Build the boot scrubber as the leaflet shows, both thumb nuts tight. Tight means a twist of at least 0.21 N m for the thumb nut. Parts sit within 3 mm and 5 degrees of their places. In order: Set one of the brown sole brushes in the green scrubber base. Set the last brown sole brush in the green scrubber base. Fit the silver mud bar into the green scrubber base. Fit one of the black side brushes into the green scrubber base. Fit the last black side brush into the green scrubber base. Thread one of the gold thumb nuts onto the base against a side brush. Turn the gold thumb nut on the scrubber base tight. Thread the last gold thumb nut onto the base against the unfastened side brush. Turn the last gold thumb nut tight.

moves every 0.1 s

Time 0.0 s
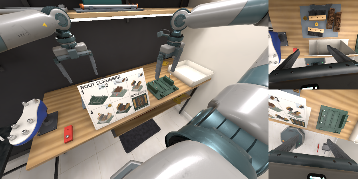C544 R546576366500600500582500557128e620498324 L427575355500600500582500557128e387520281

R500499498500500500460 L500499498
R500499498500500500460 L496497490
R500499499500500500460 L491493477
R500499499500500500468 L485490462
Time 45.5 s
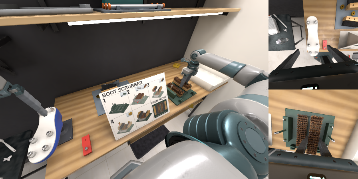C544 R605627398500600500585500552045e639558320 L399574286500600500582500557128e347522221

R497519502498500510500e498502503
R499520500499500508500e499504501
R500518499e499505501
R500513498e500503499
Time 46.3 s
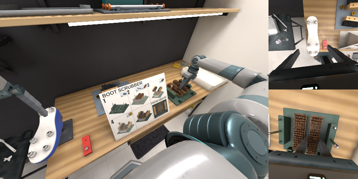C544 R606636399490599498585509552045e639561319 L399575286500600500582500557128e347523221

R501503498501500493500
R500504498501500491500
R499506498
R498505499501500496500
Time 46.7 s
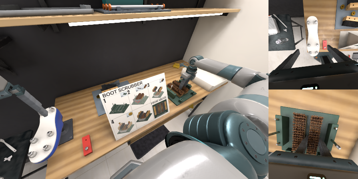C544 R606637399498600499585502552045e639560320 L399575286500600500582500557128e347523221

R498503499
hold
hold
hold
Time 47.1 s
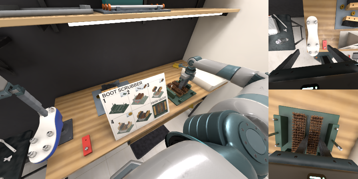C544 R605638399500600500585500552045e639559321 L399575286500600500582500557128e347523221

R500498499500500500500
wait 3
R499499499500500500510
R499499499500500500507
hold
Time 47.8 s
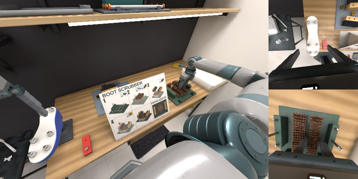C544 R605638399500600500585500552052e639559321 L399575286500600500582500557128e347523221

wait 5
R501498498
hold
hold
hold
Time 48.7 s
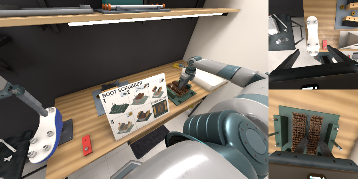C544 R606638399500600500585501552052e639559321 L399575286500600500582500557128e347523221

hold
R499482499
R498465499
R496446499
R490438500500498500500
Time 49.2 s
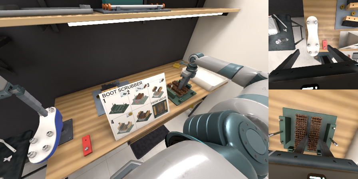C544 R605632399499600500585501552052e639559320 L399575286500600500582500557128e347523221

R473445504500493499500
R453459508500487499500
R437476511499483499500
R429487512499481500500
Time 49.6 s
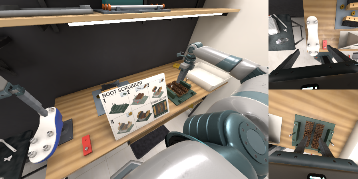C544 R596616401500600500581500559052e635554327 L399575286500600500582500557128e346523221

R427495512500480500500
R426499511500480501500
R426501510500479501500e461474541
R425501509500479501500e458475542
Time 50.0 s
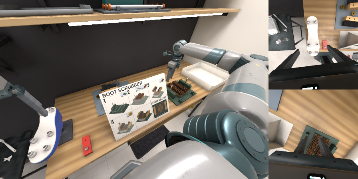C544 R571615405500600499564500577052e625547340 L399575286500600500582500557128e347523221

R424501508501480500500e454474541
R424501506501480500461
R424502505500480501500
R425502504500480501500
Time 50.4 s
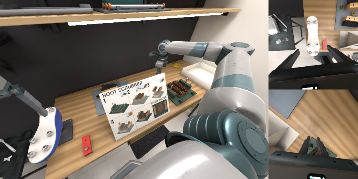C544 R547616408501600500545500589015e611539352 L399575286500600500582500557128e347522221

R425502502500480501500
R424502501501479501500
R423502500500479501500e439490530
R423502499500479501500e437489527
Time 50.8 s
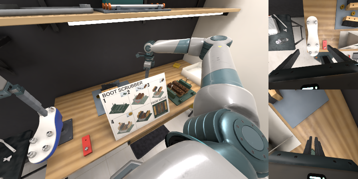C544 R523617408500600500524500597013e593535362 L399575286500600500582500557128e347522221

R424502499500480500500
R424502498501480501500
R424502498501480501500
R424502498501480501500
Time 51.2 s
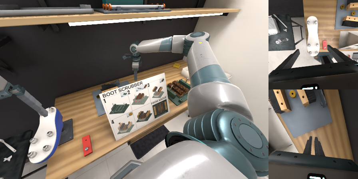C544 R502618408501600499505501600013e573534369 L399575286500600500582500557128e347522221

R424502498501480501500e428502513
R424502498500480501500e427503509
R425503497500479500500e425504505
R425504498501479500500
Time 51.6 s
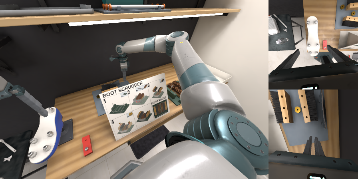C544 R475619408500600499480501598013e551534373 L400575286500600500582500557128e347522221

R425506497501480501500
R428509498501481501500
R440512498501484501500
R455514498501488501500
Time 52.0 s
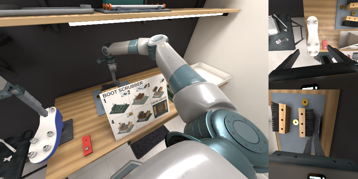C544 R452622407500600499459501591013e528539372 L400575286500600500582500557128e348522221

R474511499
hold
hold
hold
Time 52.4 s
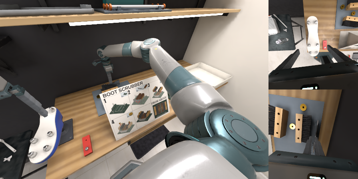C544 R446625407500600500454500589013e522541370 L400575286500600500582500557128e348522221

R500499499500499500500
hold
hold
hold
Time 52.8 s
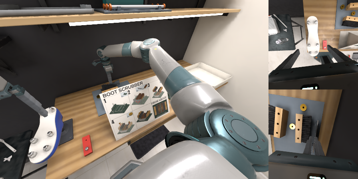C544 R446625407500600500453500588013e521542370 L400575286500600500582500557128e348522221

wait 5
R502499500
R503499501
hold
hold
R501499499
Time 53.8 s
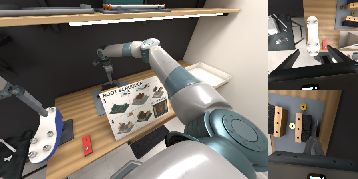C544 R446625408500600500453500588013e522542370 L400575286500600500582500557128e347522221

hold
hold
R498505503501500500510
R495512506501499500500e484510497
R495522506e484514496
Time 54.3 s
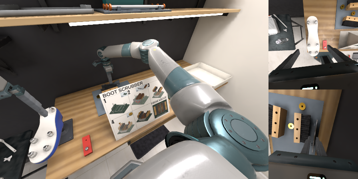C544 R445627409500600500453500588023e520543370 L400575286500600500582500557128e347522221

R497528503
R499529501
R500523500
R501514500
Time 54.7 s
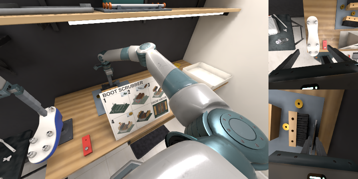C544 R444635410500600500452500588023e518547370 L400574286500600500582500557128e348522221

hold
R501502499
R501500499
R501500499500500501478
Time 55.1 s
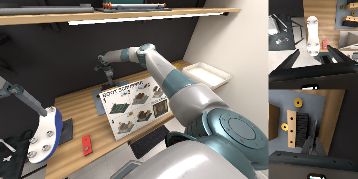C544 R444637410500600500452500588023e517548370 L400574286500600500582500557128e348522221

R501499499
hold
R501499499500500500500
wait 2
R503482499
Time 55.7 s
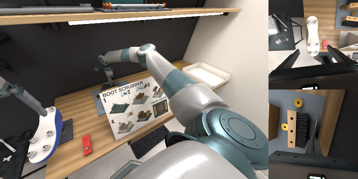C544 R444637410500600500452500588005e518548370 L400574286500600500582500557128e348522221

R507465500
R519449502e520470503
R533444503
R549450506
